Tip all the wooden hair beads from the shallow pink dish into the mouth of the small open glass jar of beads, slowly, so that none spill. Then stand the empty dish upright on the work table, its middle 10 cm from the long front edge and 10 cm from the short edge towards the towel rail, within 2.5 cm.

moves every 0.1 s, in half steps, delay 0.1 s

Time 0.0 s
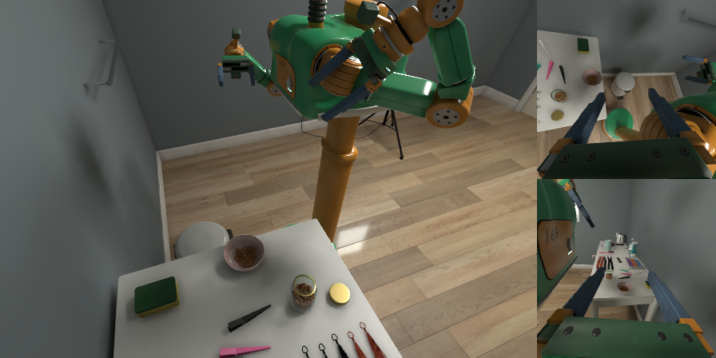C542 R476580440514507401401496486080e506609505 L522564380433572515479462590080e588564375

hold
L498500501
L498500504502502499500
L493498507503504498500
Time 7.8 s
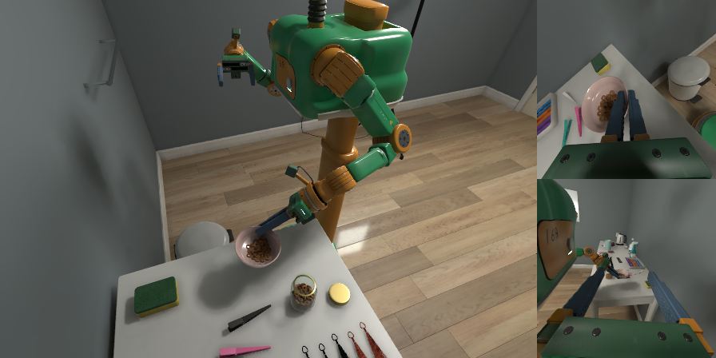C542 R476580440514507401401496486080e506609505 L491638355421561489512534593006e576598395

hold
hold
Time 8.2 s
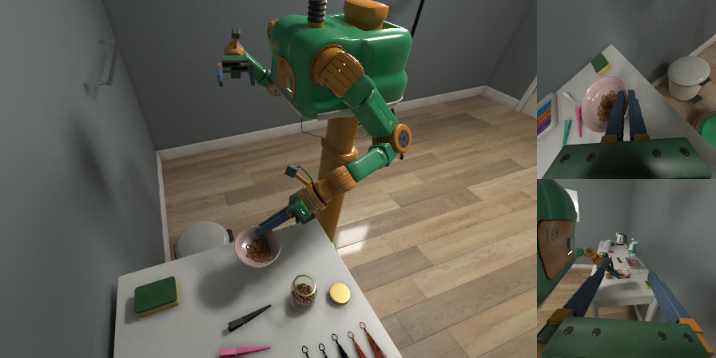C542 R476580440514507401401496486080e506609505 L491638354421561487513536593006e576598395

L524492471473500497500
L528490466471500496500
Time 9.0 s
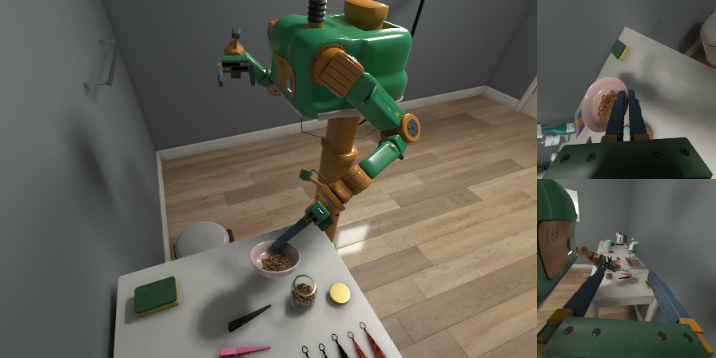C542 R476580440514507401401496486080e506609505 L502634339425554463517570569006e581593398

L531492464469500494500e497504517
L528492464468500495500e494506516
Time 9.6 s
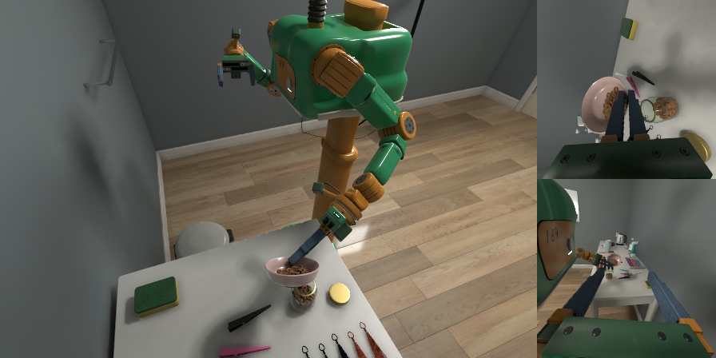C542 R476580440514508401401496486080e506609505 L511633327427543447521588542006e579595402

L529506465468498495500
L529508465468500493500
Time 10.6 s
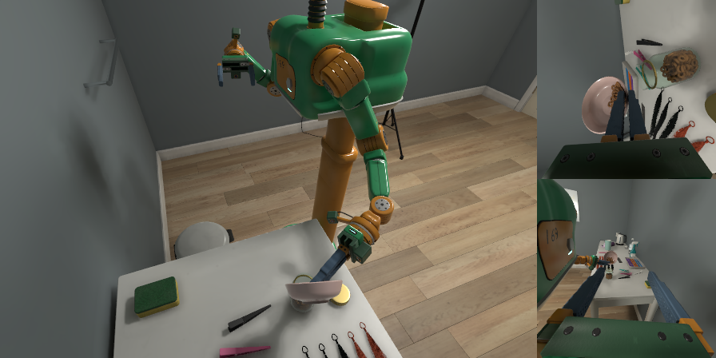C542 R476580440514507401401496486080e506609505 L520635316428525435526596509006e567605403

hold
hold
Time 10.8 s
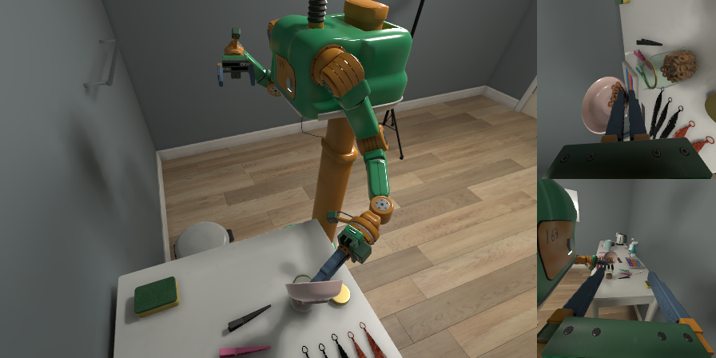C542 R476580440514507401401496486080e506609505 L520635316428525435526596509006e567605403

L502504503492500498500
L505508504482500498500
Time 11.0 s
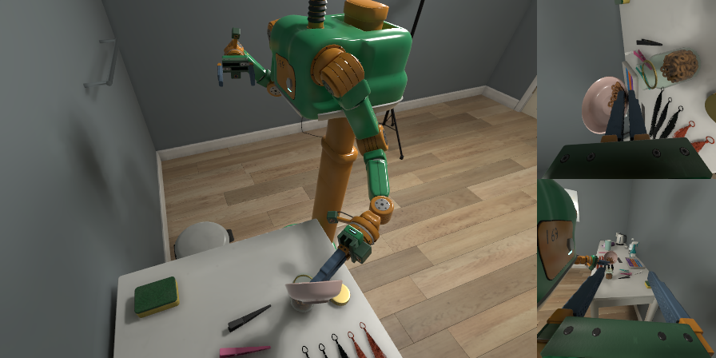C542 R476580440514507401401496486080e506609505 L520635316428524435527596507006e566605404

L505510504479500498500
L504510502479500498500
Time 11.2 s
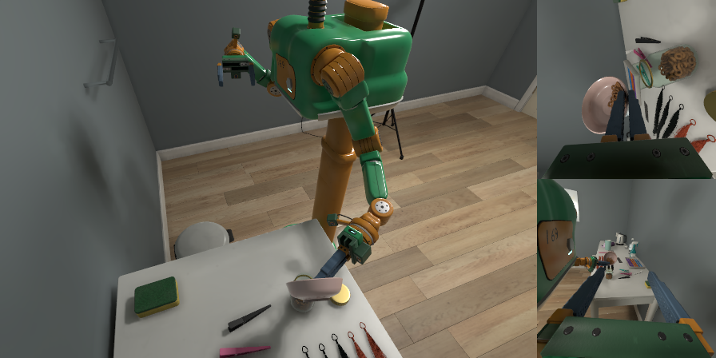C542 R476580440514508401401496486080e506609505 L521636316429519433527596499006e563607404

L505510504481500496500
L505510504481500496500
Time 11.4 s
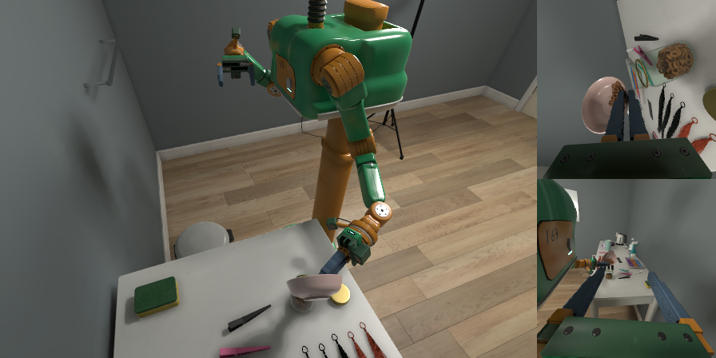C542 R476580440514508401401496486080e506609505 L521637317429515431528596492006e560609404

L502506503483500497500
L501504502487500499500
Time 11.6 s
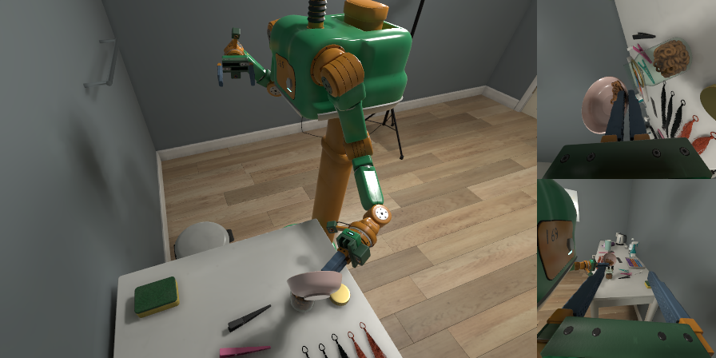C542 R476580440514508401401496486080e506609505 L522638317429511431529595485006e558609404

L501502502490500500500
L501500502490500500500
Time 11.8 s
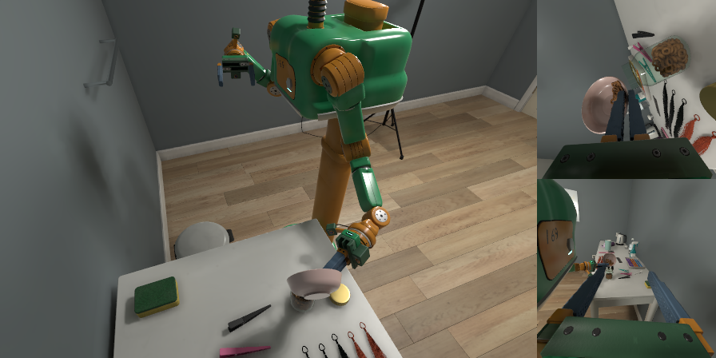C542 R476580440514508401401496486080e506609505 L522639317429508430529594482006e557610403

L498500501490500500500
L500502500490500500500
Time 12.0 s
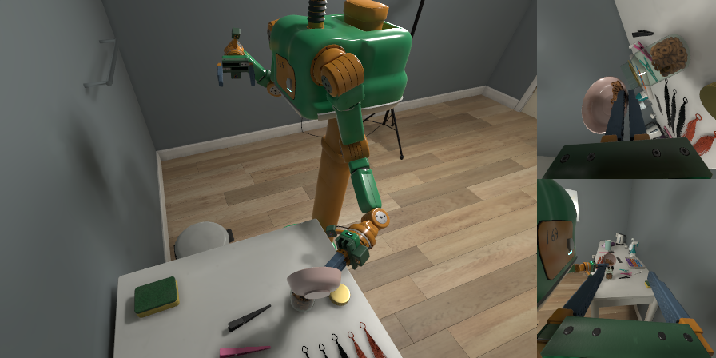C542 R476580440514508401401496486080e506609505 L522639317429506430529593478006e556610402

L501500502490500500500
L501500502490500500500
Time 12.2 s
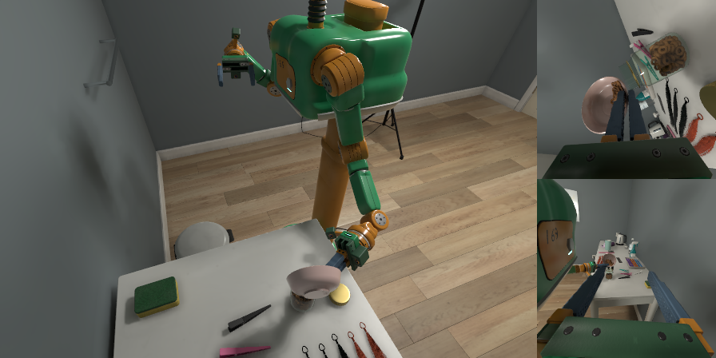C542 R476580440514507401401496486080e506609505 L522639317429503430529592475006e555611402

L499500503490500500500
L498500501490500500500
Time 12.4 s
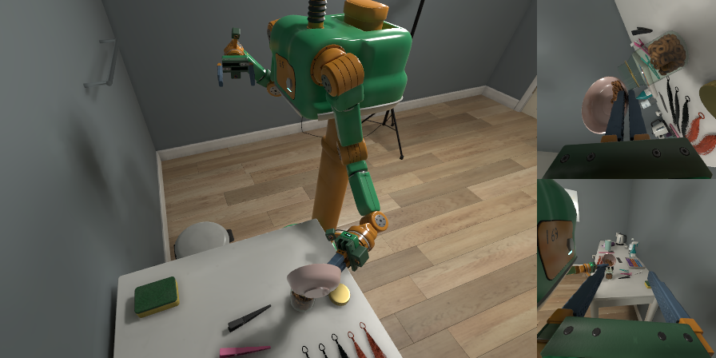C542 R476580440514507401401496486080e506609505 L522639317429501429530591471006e554611401

L500500500490500500500
L501500502490500500500
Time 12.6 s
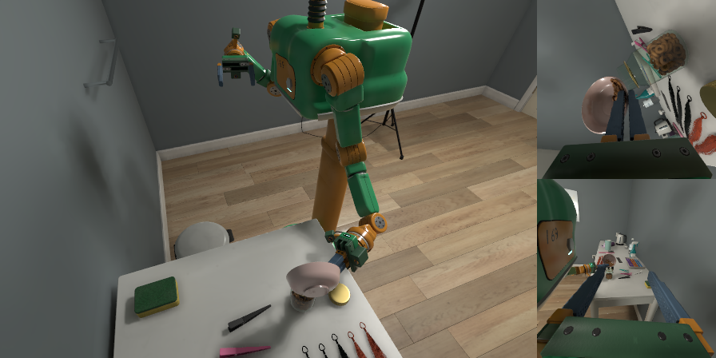C542 R476580440514507401401496486080e506609505 L522639317429498429530590468006e553611400

L499500503490500500500
L499498503490500500500
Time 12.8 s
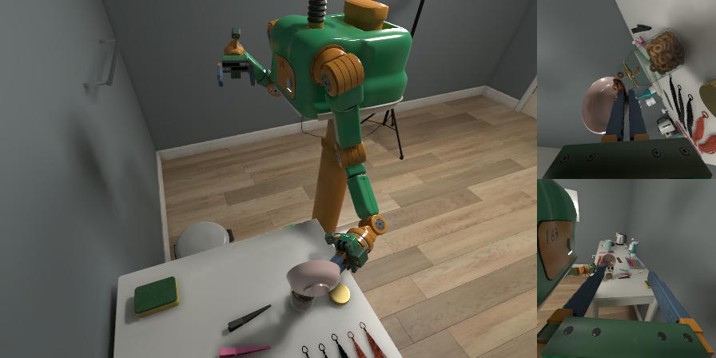C542 R476580440514508401401496486080e506609505 L522639317429496429530589465006e553611399

L501498502490500500500
L501498502490500500500
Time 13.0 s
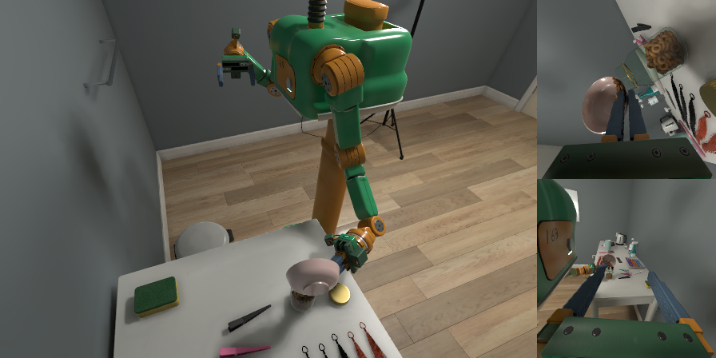C542 R476580440514507401401496486080e506609505 L522639317429493430530587462006e552611398

L501498502491500497500
L499498503492502496500
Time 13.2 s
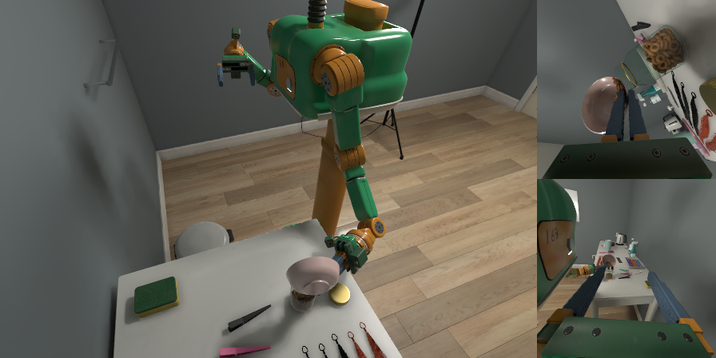C542 R476580440514508401401496486080e506609505 L522639317429492430531586459006e552612397

L498498501494502495500
L500498500495502493500
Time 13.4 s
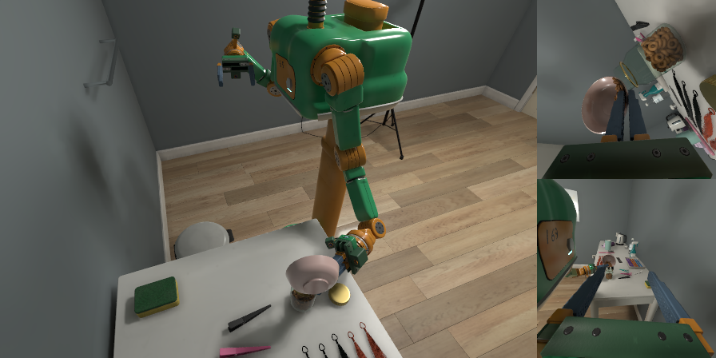C542 R476580440514507401401496486080e506609505 L522639317429491431532584456006e552611396

L501498502495504493500
L501498502497504492500
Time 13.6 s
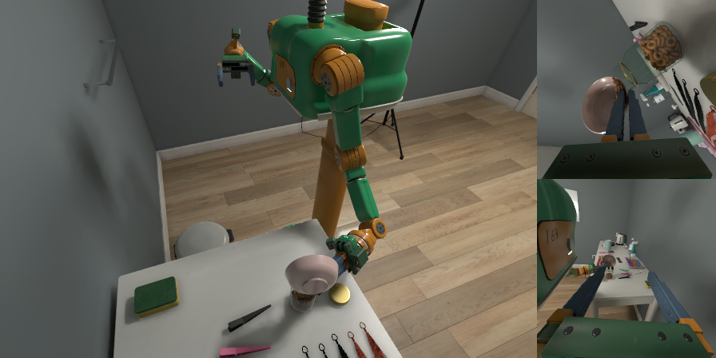C542 R476580440514507401401496486080e506609505 L522638317427492432534582455006e553611396

L500498500497502492500
L498498501497502492500
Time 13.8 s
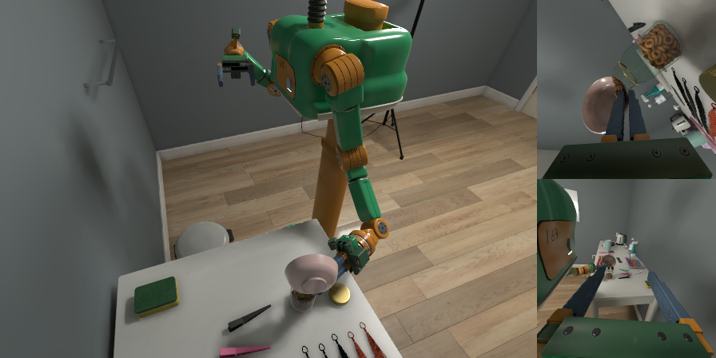C542 R476580440514507401401496486080e506609505 L522638317427494432536581454006e553611396

L499500503498502489500
L501498502498502489500
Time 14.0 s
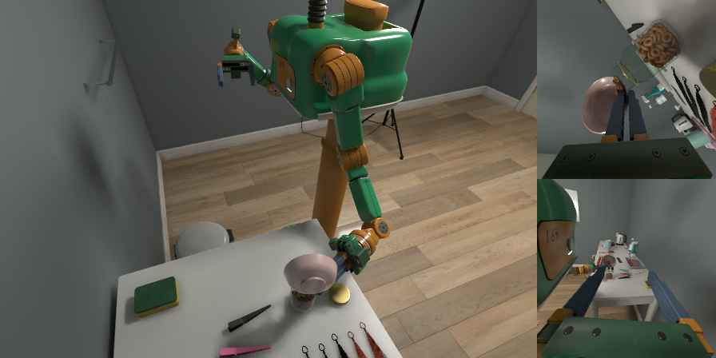C542 R476580440514507401401496486080e506609505 L522638317426496433539579453006e554611397

L501496502497502492500
L500498500497502492500
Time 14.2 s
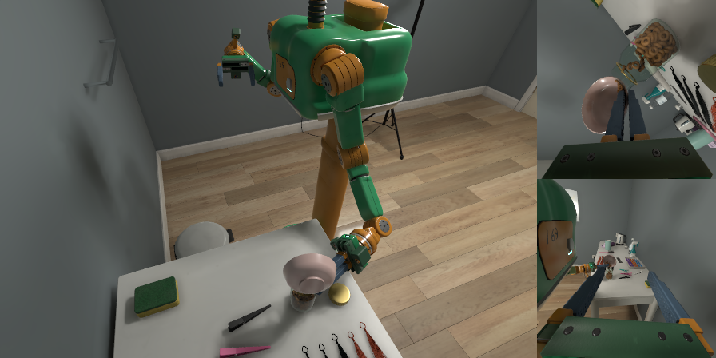C542 R476580440514507401401496486080e506609505 L522638317425498434541578452006e554611397

L500498500496502491500
L501498502496504491500
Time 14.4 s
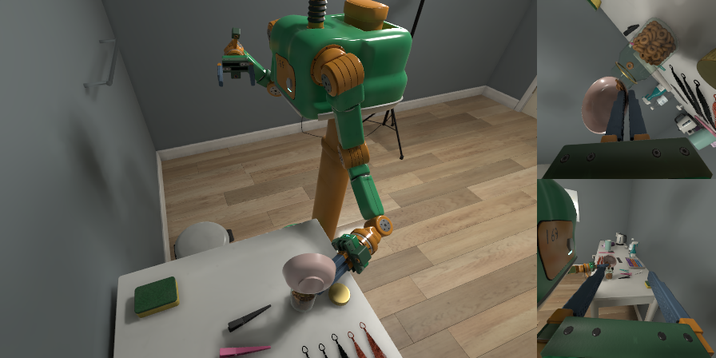C542 R476580440514507401401496486080e506609505 L522638317425500434543576451006e555611398

L501496502496504491500
L500496500496502491500
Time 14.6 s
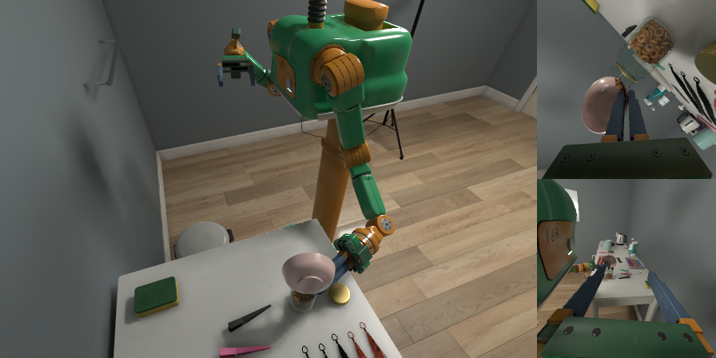C542 R476580440514507401401496486080e506609505 L522638317424502436545573449006e556610398

L500496500498502489500
L501498502498502489500
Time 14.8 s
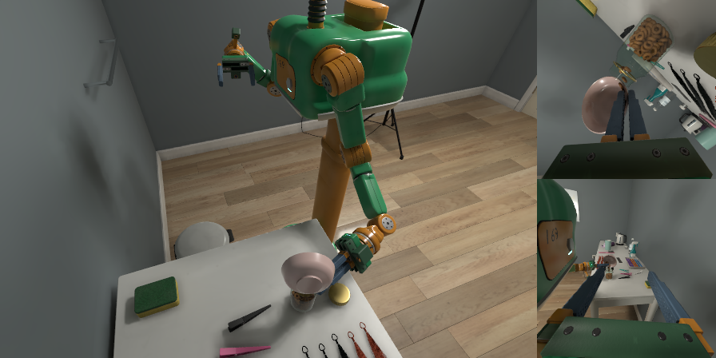C542 R476580440514507401401496486080e506609505 L522638317423505436548571448006e556610398

L501498502496502491500
L501496502496502491500
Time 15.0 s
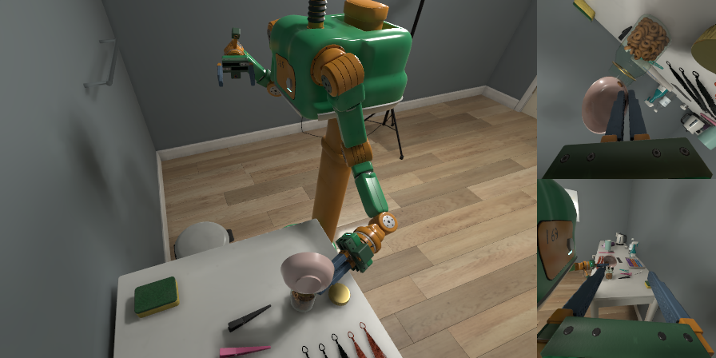C542 R476580440514507401401496486080e506609505 L522638317423507436550569447006e557610399

L501496502495504489500
L501496502495504489500
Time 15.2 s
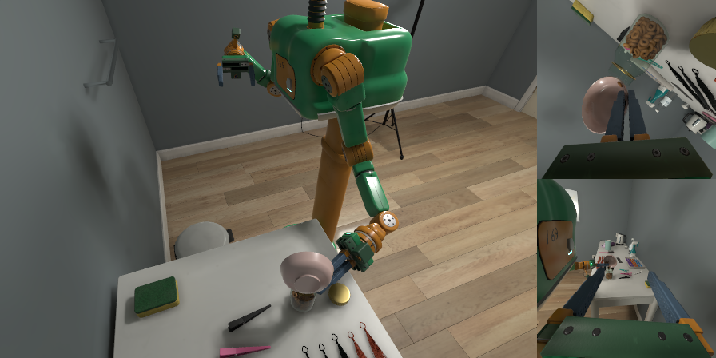C542 R476580440514507401401496486080e506609505 L522637317423509437552566445006e558610399

L501496502496502491500
L500496500496502491500
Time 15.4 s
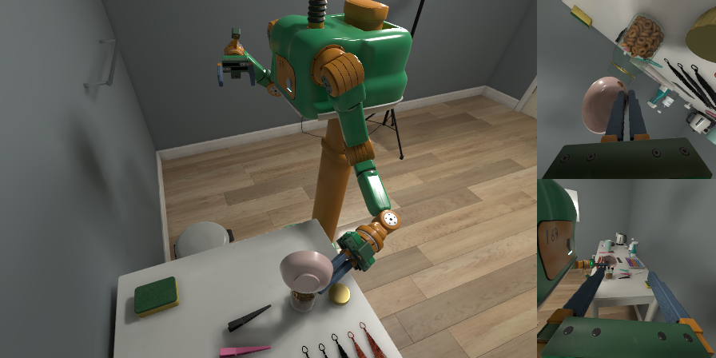C542 R476580440514507401401496486080e506609505 L522637317422512438554563444006e559609400

hold
hold
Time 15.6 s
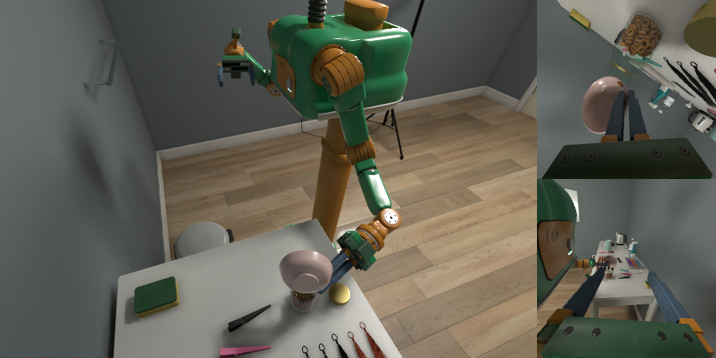C542 R476580440514507401401496486080e506609505 L522637317422513438555561443006e559609400

hold
hold
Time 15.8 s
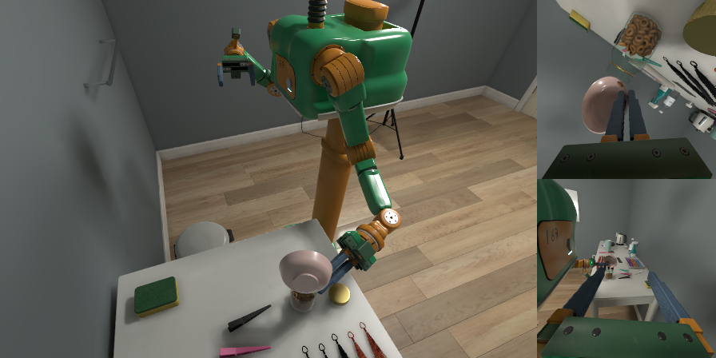C542 R476580440514507401401496486080e506609505 L522637317422513438555561443006e559609400

hold
L500500500514502500500
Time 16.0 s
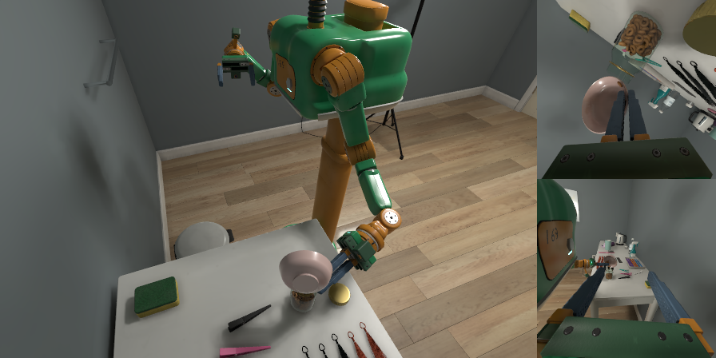C542 R476580440514507401401496486080e506609505 L522637317422513438555561443006e559609400

L499502498526506499500
L499502496532508500500
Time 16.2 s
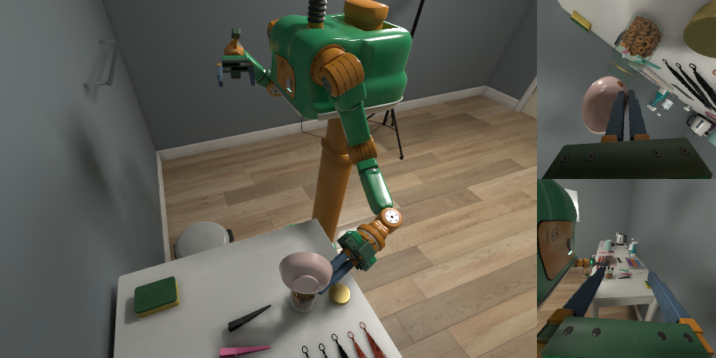C542 R476580440514507401401496486080e506609505 L522637317421519442555566448006e562608399

L499502496533508499500
L498504497532508497500
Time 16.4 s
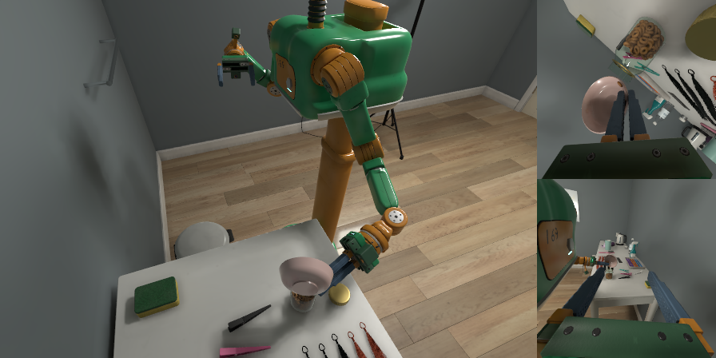C542 R476580440514507401401496486080e506609505 L522638316420527447554571455006e565606396

L498504497532506497500
L498502497532506497500e530472462
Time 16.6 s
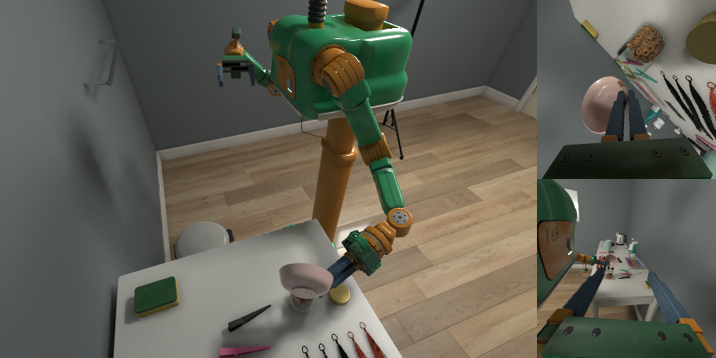C542 R476580440514507401401496486080e506609505 L522638316419534453553576462006e568604393

L498502497532506497500
L499504498534506496500
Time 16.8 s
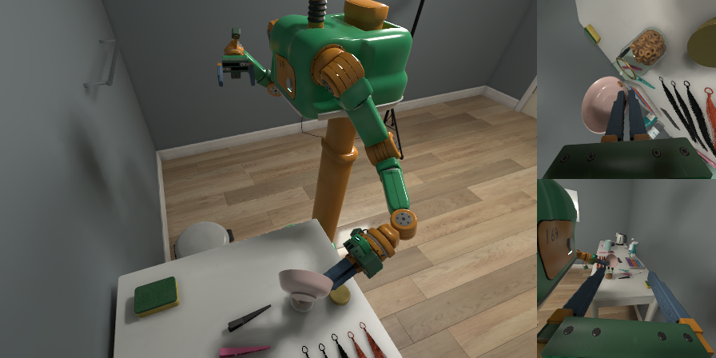C542 R476580440514507401401496486080e506609505 L521639315418540459554579471006e571601388

L499502498533506495500
L499500498529508492500
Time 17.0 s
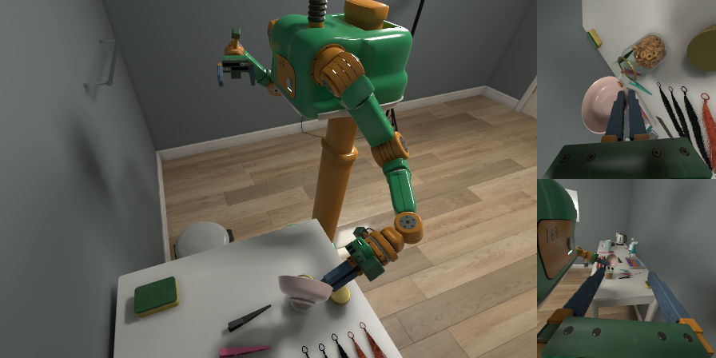C542 R476580440514507401401496486080e506609505 L521639315418547467555581479006e573598384

L499498498525508490500
L502496496516510484500
